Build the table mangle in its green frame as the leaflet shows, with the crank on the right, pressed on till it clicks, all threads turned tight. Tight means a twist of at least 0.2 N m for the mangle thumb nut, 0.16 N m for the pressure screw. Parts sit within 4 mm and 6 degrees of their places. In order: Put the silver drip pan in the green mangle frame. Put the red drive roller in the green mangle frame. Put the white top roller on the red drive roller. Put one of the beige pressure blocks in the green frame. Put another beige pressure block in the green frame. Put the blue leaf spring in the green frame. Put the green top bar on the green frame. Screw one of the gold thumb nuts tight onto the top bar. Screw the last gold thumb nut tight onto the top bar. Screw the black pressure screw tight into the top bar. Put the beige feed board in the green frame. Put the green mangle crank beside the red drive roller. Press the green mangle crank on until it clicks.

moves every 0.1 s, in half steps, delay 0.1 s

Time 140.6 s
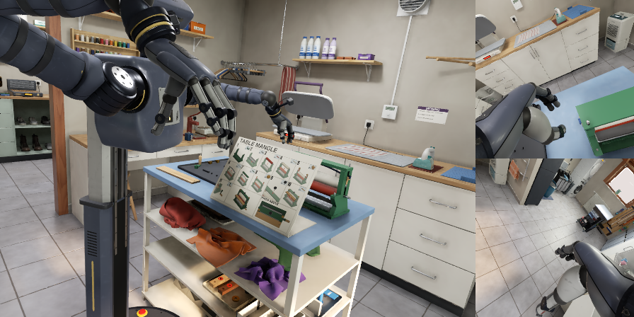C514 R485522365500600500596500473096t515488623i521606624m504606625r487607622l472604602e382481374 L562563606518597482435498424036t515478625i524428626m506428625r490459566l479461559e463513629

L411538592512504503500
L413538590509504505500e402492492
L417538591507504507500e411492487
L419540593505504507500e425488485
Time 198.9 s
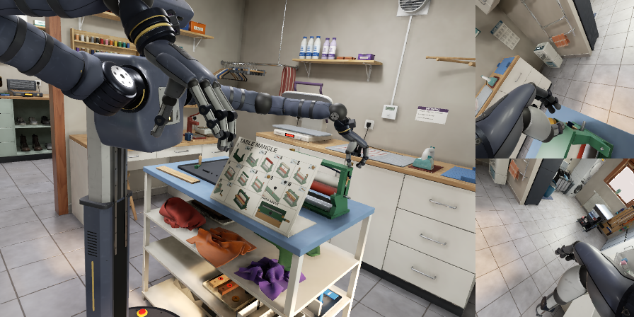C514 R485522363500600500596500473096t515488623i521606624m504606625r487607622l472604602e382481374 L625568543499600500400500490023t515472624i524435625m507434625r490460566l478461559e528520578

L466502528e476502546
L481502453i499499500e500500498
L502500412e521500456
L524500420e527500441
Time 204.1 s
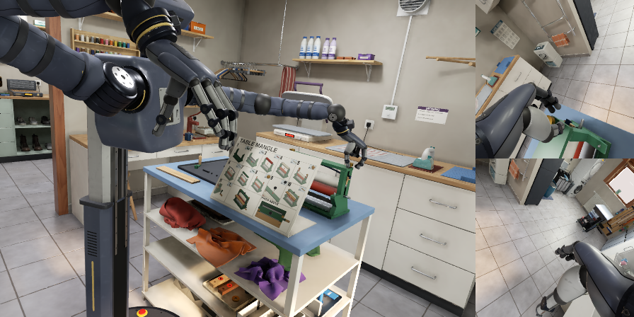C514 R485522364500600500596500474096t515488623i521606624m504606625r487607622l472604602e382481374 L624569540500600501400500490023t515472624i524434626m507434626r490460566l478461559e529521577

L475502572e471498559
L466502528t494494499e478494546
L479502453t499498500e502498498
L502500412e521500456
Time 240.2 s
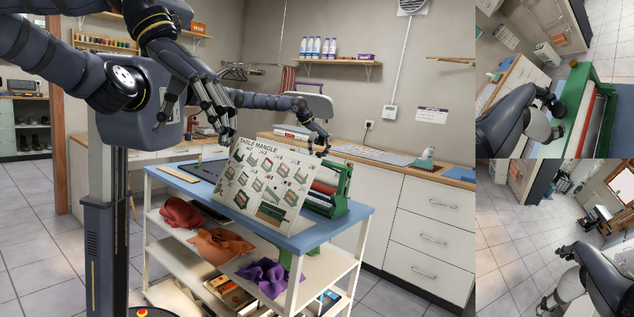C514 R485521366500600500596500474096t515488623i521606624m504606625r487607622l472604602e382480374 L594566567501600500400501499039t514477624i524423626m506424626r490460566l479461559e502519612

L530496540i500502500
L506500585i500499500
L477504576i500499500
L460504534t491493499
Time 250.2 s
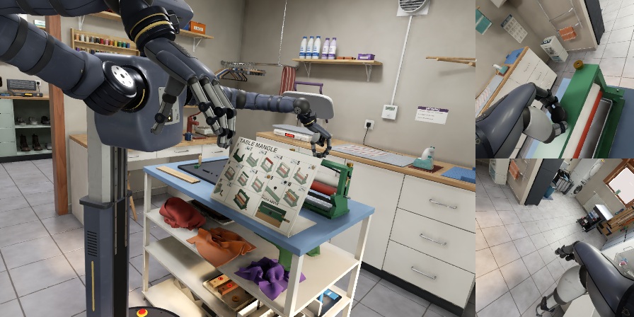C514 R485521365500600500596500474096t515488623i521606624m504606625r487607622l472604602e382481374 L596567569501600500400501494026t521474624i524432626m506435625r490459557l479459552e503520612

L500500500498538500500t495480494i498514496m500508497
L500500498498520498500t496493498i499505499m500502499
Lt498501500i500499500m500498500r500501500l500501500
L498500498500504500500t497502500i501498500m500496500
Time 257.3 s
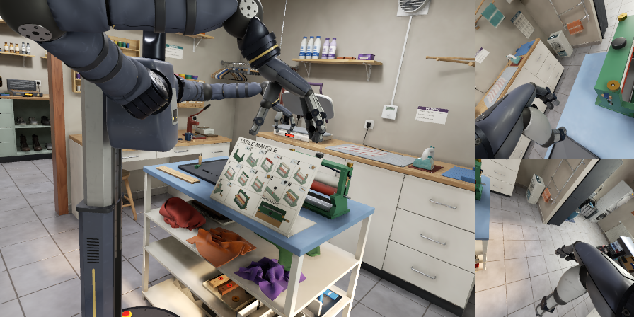C514 R529522397500600500600500510096t515488623i521606624m504606625r487607622l472604602e425481368 L559553628502600500401502488043t515482624i524424625m506424625r490460566l479461560e459517634

B500500581
B500500582
B501500581
B501500579
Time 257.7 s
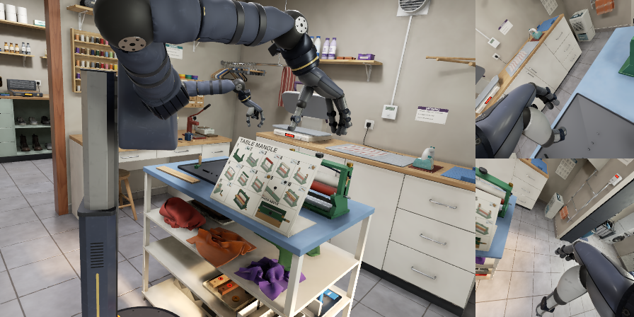C514 R550522427500600500594500534096t515488623i521606624m504606625r487607622l472604602e457481374 L523553658502600501407502464043t515482624i524424625m506424625r490460566l479461560e425517639

B500500576
B500500573
L498498500 B500500568
B500500562
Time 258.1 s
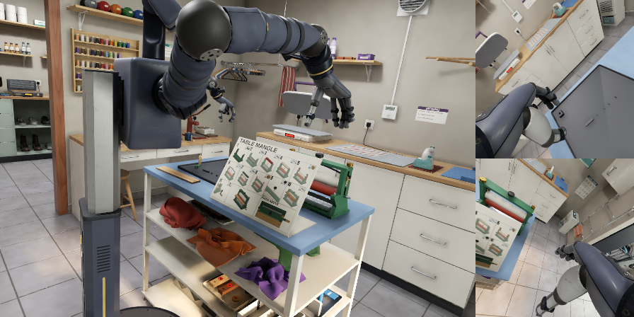C514 R563522458500600500584500554096t515488623i521606624m504606625r487607622l472604602e485481385 L484553677502600501417502444043t515482624i524424625m506424625r490460566l479461560e392517636

B500500555
L502500498 B500500548
R500502498 B500500540
B500500532
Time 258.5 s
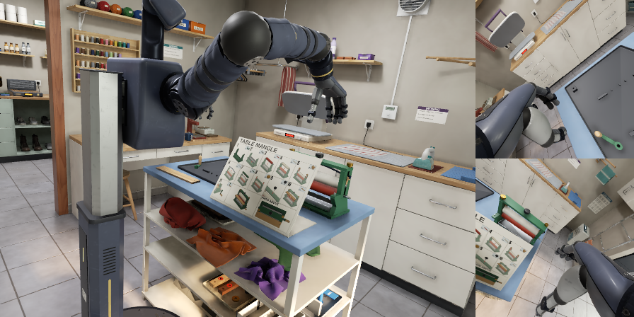C514 R567522482500600500574500567096t515488623i521606624m504606625r487607622l472604602e503481398 L454553685501600501428502431043t515482624i524424625m506424625r490460566l479461560e369517630

R500500496 L502498498 B500500523
B500500513
R500500496 L504498498
hold
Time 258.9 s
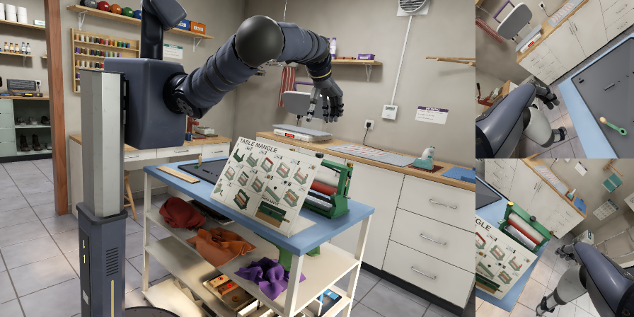C514 R568522490500600500570500571096t515488623i521606624m504606625r487607622l472604602e510481404 L443553686501600501432502427043t515482624i524424625m506424625r490460566l479461560e359517625

hold
hold
hold
L497510490t500502500i500498500m500498500
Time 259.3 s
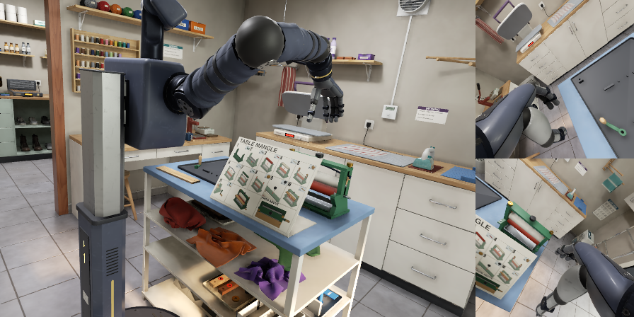C514 R568522490500600500570500571096t515488623i521606624m504606625r487607622l472604602e509481404 L444553686501600501432502427043t515482624i524424625m506424625r490460566l479461560e359517626

L495524475t500511500i500489500m500490500
L490546450t500512500i500488500m500488500
L488564430500498500500
L484578417
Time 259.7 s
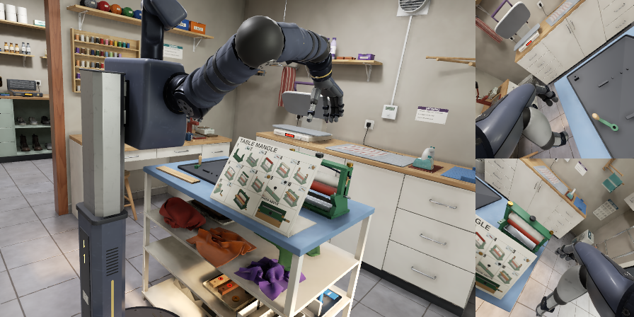C514 R568522490500600500570500571096t515488623i521606624m504606625r487607622l472604602e509481404 L443560679501600502432502427064t515492624i524413625m506413625r490460566l479461560e355517624

L483586409500498500500
L483592405
L483590405498498500500
L483590405498498500500
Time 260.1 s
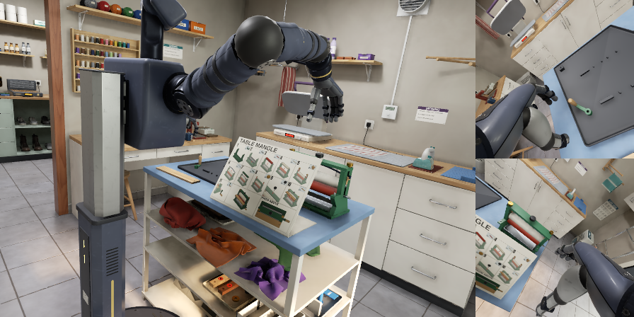C514 R568522490500600500570500571096t515488623i521606624m504606625r487607622l472604602e509481404 L439579659501600502433502426068t515494624i524412625m506411625r490460566l479461560e346518618

L483590405500498500500
L483590405500498500500
L483588409498498500500
L486586418498498500500
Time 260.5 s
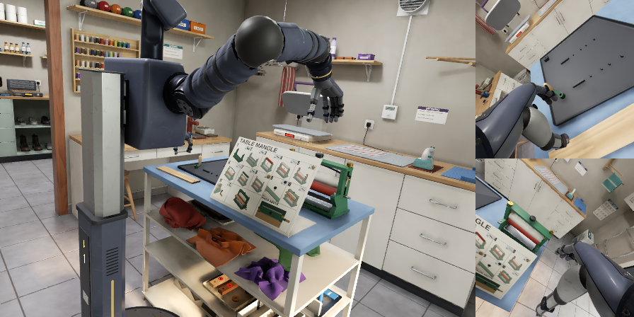C514 R568522490500600500570500571096t515488623i521606624m504606625r487607622l472604602e509481404 L435599638501600502434502425068t515495624i524412625m506411625r490460566l479461560e343520616

L488580434500498500500
L493562461
L498542486
L498522498e509506505
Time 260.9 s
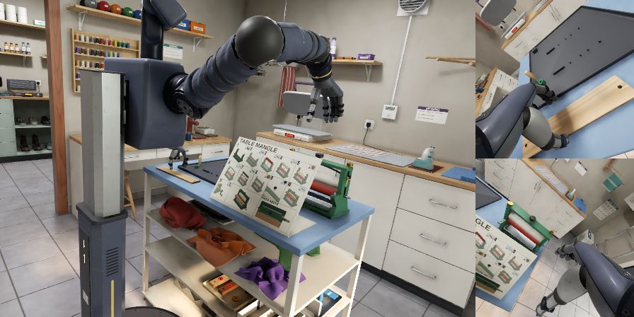C514 R568522490500600500570500571096t515488623i521606624m504606625r487607622l472604602e509481404 L433614626501600502435502424068t515495624i524412625m506411625r490460566l479461560e345527616

hold
hold
L500498500
L500500500
L500512500
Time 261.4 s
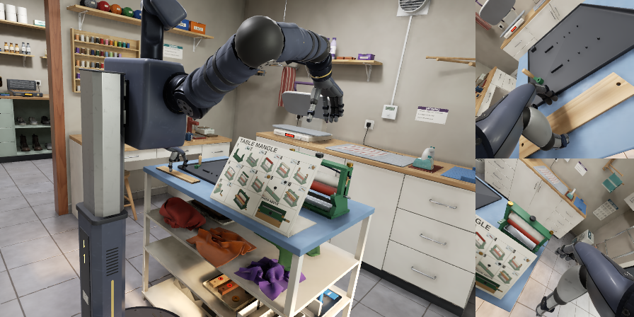C514 R568522490500600500570500571096t515488623i521606624m504606625r487607622l472604602e509481404 L433616626501600501435502424068t515495624i524412625m506411625r490460566l479461560e346528617

L500524498500498500500
L500530498
L500528498
L500518500
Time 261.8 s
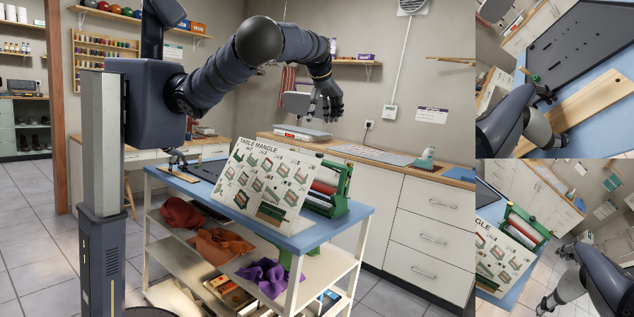C514 R568522490500600500570500571096t515488623i521606624m504606625r487607622l472604602e509481404 L433621626501600501436502423068t515495624i524412625m506411625r490460566l479461560e348530617

hold
Lt500500501m500500501
Lt500493501i500505500m500504501
Lt500486500i500513500m500512500
L498502500500500500500t501488500i500513500m500512500
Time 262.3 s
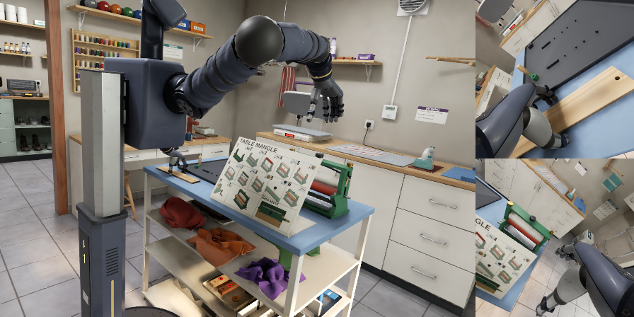C514 R568522489500600500570500571096t515488623i521606624m504606625r487607622l472604602e509481404 L433622626501600501436502423067t514494624i524413625m506412625r490460566l479461560e348531617

Lt501489500i500511500m500512500
Lt501493500i499503500m500503500
Lt502474495i498511498m499510496r500500498l500499498
Lt504456487i498519495m499518493r500500497l501500497
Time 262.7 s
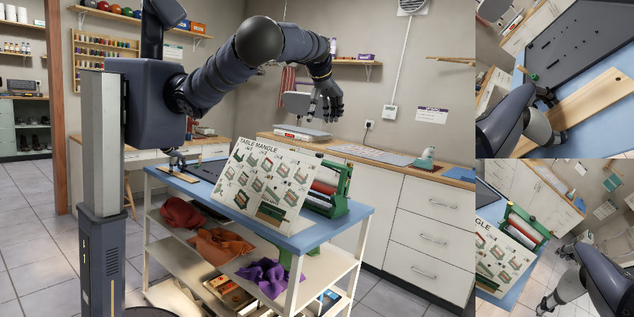C514 R568522490500600500570500571096t515488623i521606624m504606625r487607622l472604602e509481404 L433622626501600501436501423052t515489625i524422626m507422626r490460566l479461560e348531617

Lt505451483i498523494m499521492l501500497
Lt505451482i498526493m499524492r500500497l501500497
L502502502i498526494r500500497
Ll500500498
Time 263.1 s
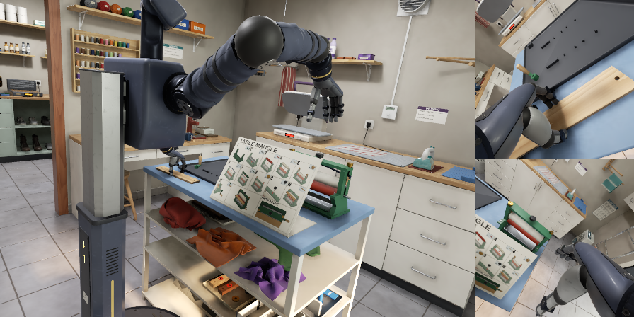C514 R568522489500600500570500571096t515488623i521606624m504606625r487607622l472604602e509481404 L432622626501600501436501423049t515487624i524422625m506422625r490460562l479461556e348531617

Lr500500497l500500498
hold
L500500502t504453484i497525494m500523493r500499497l500499498
L500488502
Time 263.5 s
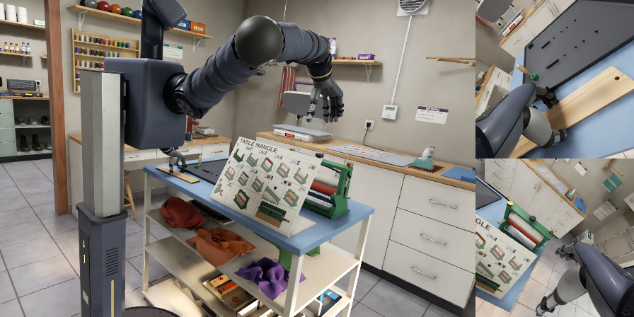C514 R568522489500600500570500571096t515488623i521606624m504606625r487607622l472604602e509481404 L433622626501600501436501423049t515487624i524422625m506422625r491460559l479460553e348531617

L502470502
L504442502500504500500t504455485i498524494m500522493r499499499l500499499
L505424507502512502500
L514422514503532508500t504456486r499499499l500499499
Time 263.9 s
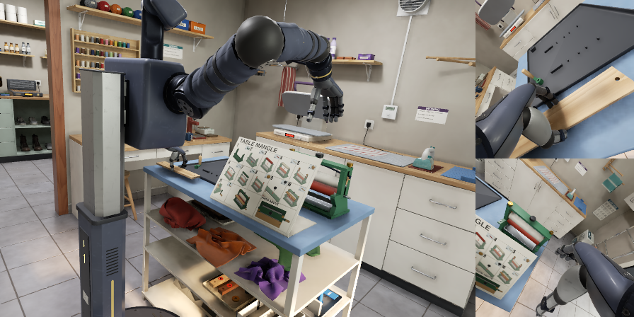C514 R568522490500600500570500571096t515488623i521606624m504606625r487607622l472604602e509481404 L433613626501600501434501425049t514486624i523422625m507422625r490458557l479459552e346528617

L525430523503550512500m499522493r500499499
L530438532502560514500t504457486i498523495
L532444536504562515500
L532446534504564515500
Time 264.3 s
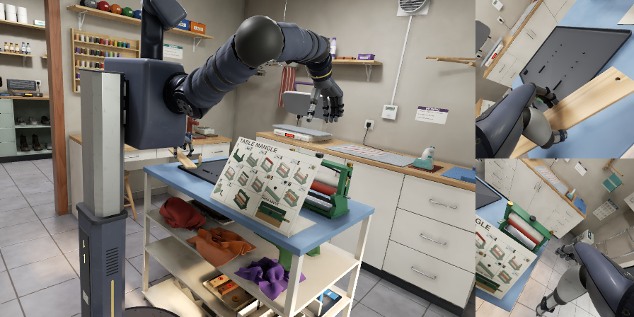C514 R568522490500600500570500571096t515488623i521606624m504606625r487607622l472604602e509481404 L438599632492600505411495454049t514486624i523422625m507422625r490458556l478458551e344522616

L532446532504566515500
L533446530504566517500
L533446530504566517500e545496527
L531446530504566515500e551492528
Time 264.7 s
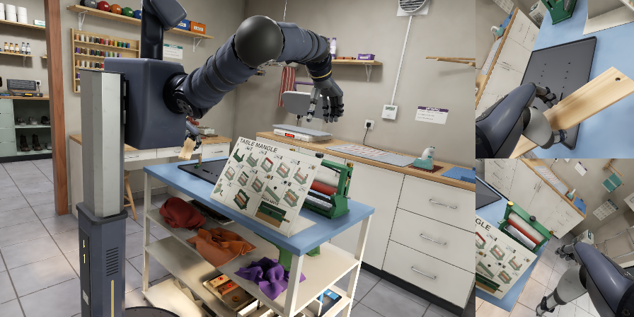C514 R568522490500600500570500571096t515488623i521606624m504606625r487607622l472604602e509481404 L445587639485598514401485500049t514486624i523422625m507422625r490458556l478458551e350521620

L531446530504566515500e559492529
L531446530504566517500
L530444532504566517500
L530446532504564515500
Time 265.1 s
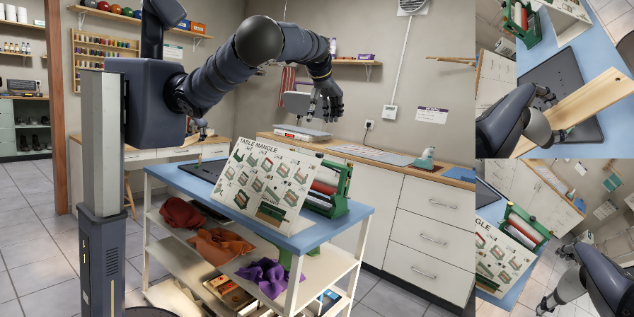C514 R568522490500600500570500571096t515488623i521606624m504606625r487607622l472604602e509481404 L451575647484595525415473546049t514486624i523422625m507422625r490458556l478458551e363519627

L530446532504564515500
L528446532504564517500
L528446532504564517500e585470514
L527450529506562515500
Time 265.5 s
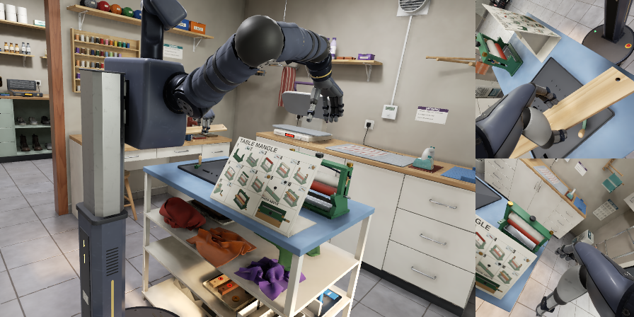C514 R568522490500600500570500571096t515488623i521606624m504606625r487607622l472604602e509481404 L458563654488593534450464579049t514486624i523422625m507422625r490458556l478458551e380517631

L525452527507556513500
L518466520503540510500
L511478511501526506500
L503490506502512504500
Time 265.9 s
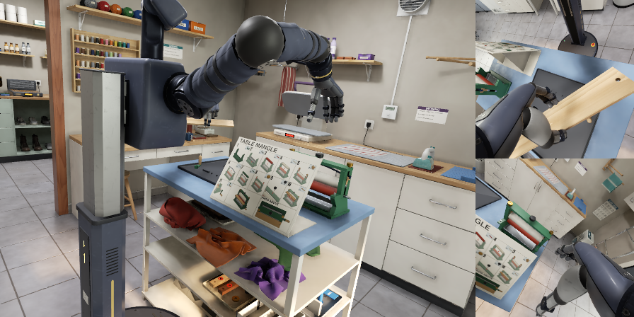C514 R568522490500600500570500571096t515488623i521606624m504606625r487607622l472604602e509481404 L463555659493591540485459590049t514486624i523422625m507422625r490458556l478458551e395511632

hold
L500500500502500500500
hold
hold
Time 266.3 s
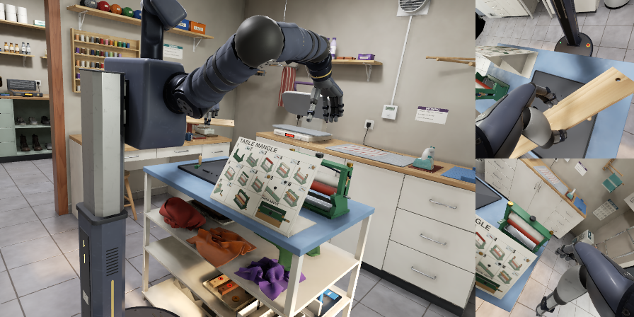C514 R568522490500600500570500571096t515488623i521606624m504606625r487607622l472604602e509481404 L463554660494591541488458590049t514486624i523422625m507422625r490458556l478458551e397511632

B500500495
B500500486
B500500475
R500500496 L502498496 B500500466
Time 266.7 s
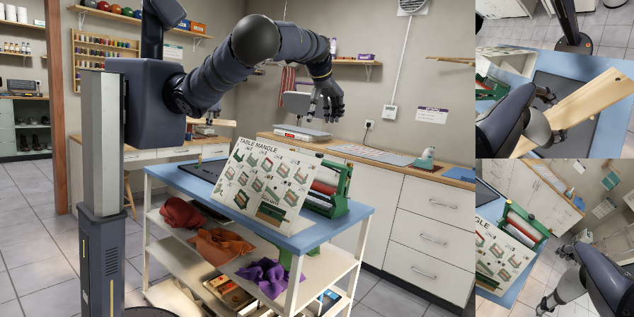C514 R567522486500600500572500569096t515488623i521606624m504606625r487607622l472604602e508481403 L468554659495591542491458590049t514486624i523422625m507422625r490458556l478458551e399511633

B500500456
B500500448
R500500496 L502498498 B500500441
B500500435
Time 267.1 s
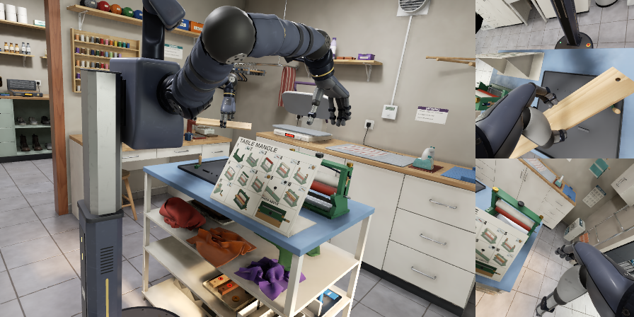C514 R565522465500600500581500559096t515488623i521606624m504606625r487607622l472604602e495481392 L490554650501591542503458591049t514486624i523422625m507422625r490458556l478458551e417511634

R498500498 Lt505457487i499523495r500499500 B500500429
R498500498 L500498498 B500500424
B500500421
B500500420
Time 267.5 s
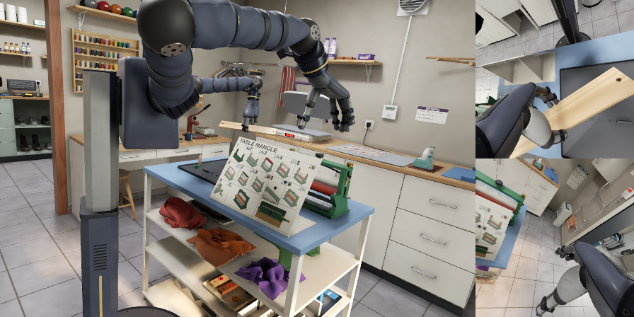C514 R554522434500600500592500540096t515488623i521606624m504606625r487607622l472604602e471481379 L522554631510591541523458588049t514487624i525422625m507422625r490457556l478458551e446511632

Lt505458487i497522495m498521493 B500500420
B500500420
Lt505459488 B500500422
Lt505458487 B500500426
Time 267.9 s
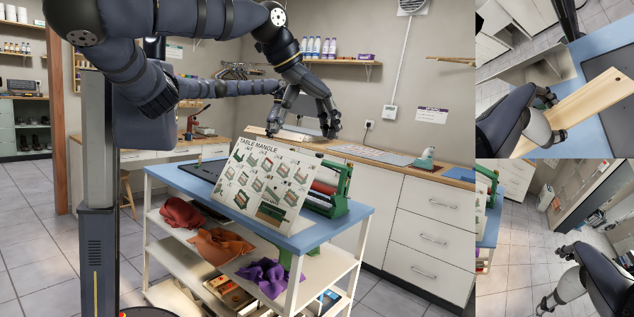C514 R534522404500600500599500516096t515488623i521606624m504606625r487607622l472604602e440481370 L551554603519591537544458580049t514487624i524422625m506422625r490457556l478458551e477511621

Lt505456486i498523495 B500500432
B500500437
B500500444
B500500452
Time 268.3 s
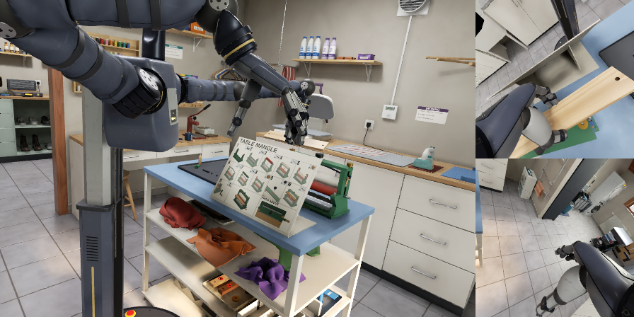C514 R513522382500600500600500496096t515488623i521606624m504606625r487607622l472604602e413481369 L570554574527591532559458569049t515487624i524422625m506422625r490457556l478458551e502511607

L498500504 B500500461
R502500502 B500500470
B500500479
R502498502 B500500489
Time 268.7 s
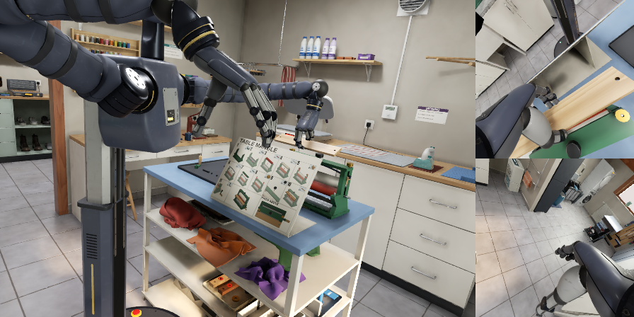C514 R500522373500600500599500485096t515488623i521606624m504606625r487607622l472604602e397481370 L577554557530591529566458562049t515487624i524422625m506422625r490457556l478458551e515511596

R502498504 L500498504
hold
R500500502
hold
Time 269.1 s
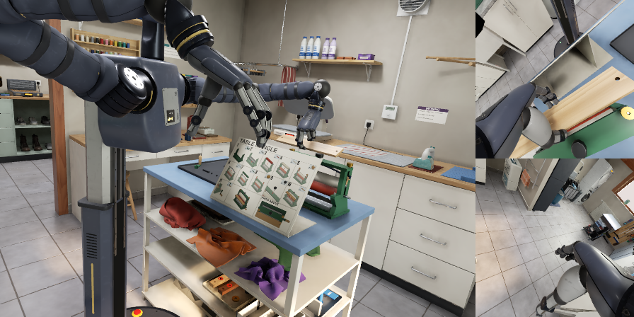C514 R499522372500600500599500484096t515488623i521606624m504606625r487607622l472604602e395481371 L578554556530591529567458562049t515487624i524422625m506422625r490457556l478458551e517511594

hold
L500502498
L500514498
L500532496
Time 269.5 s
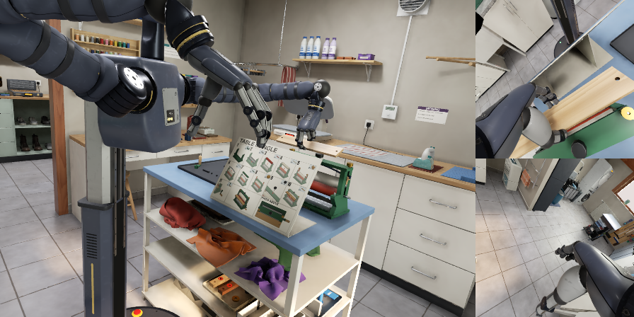C514 R499522372500600500599500484096t515488623i521606624m504606625r487607622l472604602e395481371 L578554556530591529567458562049t515487624i524422625m506422625r490457556l478458551e517511594

L501562494
L503590490
L507604491500502500500
L511604495e506538487
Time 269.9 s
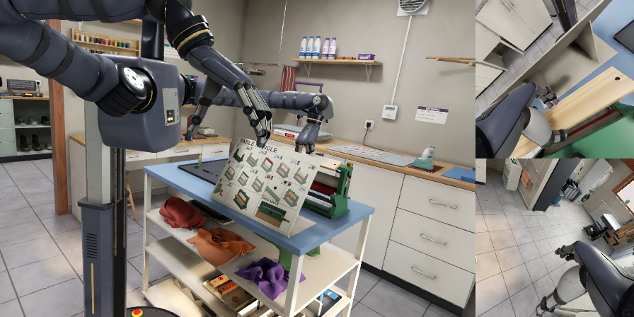C514 R499522372500600500599500484096t515488623i521606624m504606625r487607622l472604602e395481371 L578570554530591529567458561049t515487624i524422625m506422625r490457556l478458551e517516594

L513588506
L517568512
L514548514
L509534509
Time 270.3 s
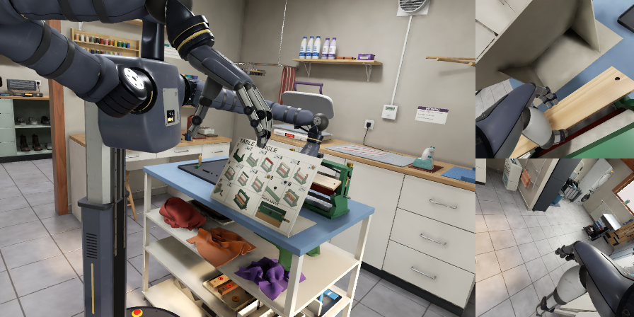C514 R499522372500600500599500484096t515488623i521606624m504606625r487607622l472604602e395481371 L582588556530591529567458561049t515487624i524422625m506422625r490457556l478458551e518524590

L504516504
L502504502t503457486
hold
hold
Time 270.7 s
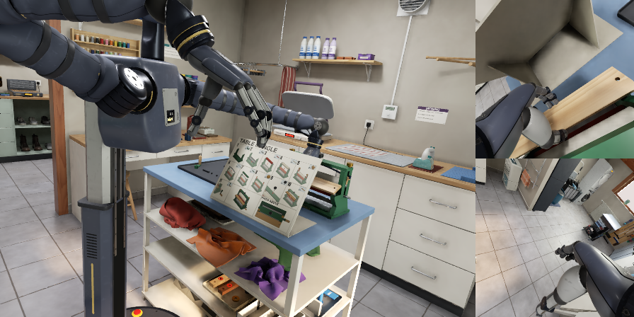C514 R499522372500600500599500484096t515488623i521606624m504606625r487607622l472604602e395481371 L583591557530591529567458561049t514487624i524422625m506422625r490457556l478458551e518526589

L502500500
L504504498500500502500
L504506498
L500508498
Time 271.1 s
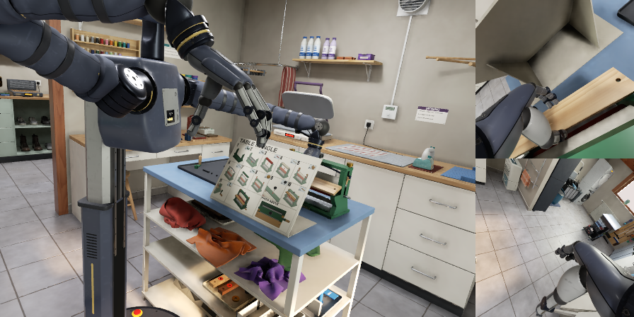C514 R499522372500600500599500484096t515488623i521606624m504606625r487607622l472604602e395481371 L583592557530591529568459561049t514487624i524422625m506422625r490457556l478458551e519527588

L500508500
L498510500
L498508500
L500506500
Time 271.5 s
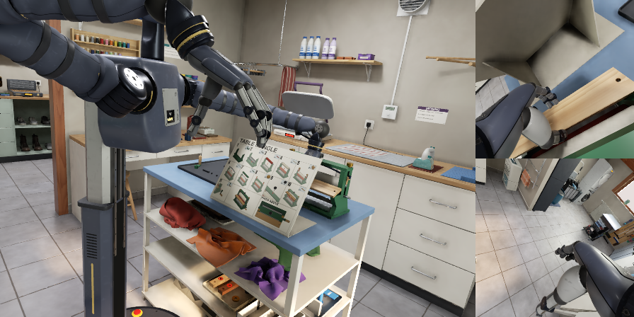C514 R499522372500600500599500484096t515488623i521606624m504606625r487607622l472604602e395481371 L583594556530591529568459561049t514487624i524422625m506422625r490457556l478458551e519528587

hold
L500502500
L500502502500502500500
hold
hold
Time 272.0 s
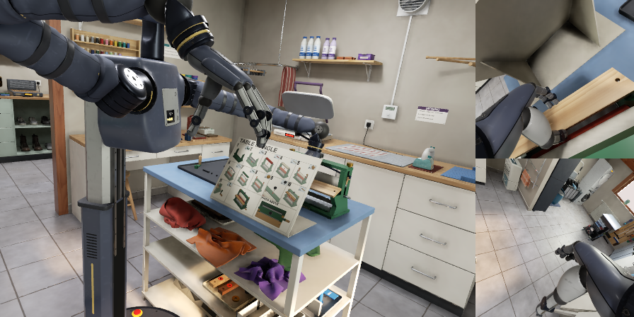C514 R499522372500600500599500484096t515488623i521606624m504606625r487607622l472604602e395481371 L583595556530591528568459561049t514487624i524422625m506422625r490457556l478458551e519528587

L500502500500500500500t503466492i498518497m500516496
Lt501488499i499506499m500506499
Lt500501500i500499500m500499500
Lt500502500i500498500m500498500
L502500502t500502500i500497500m500497500
Lt500503500i500496500m500496500
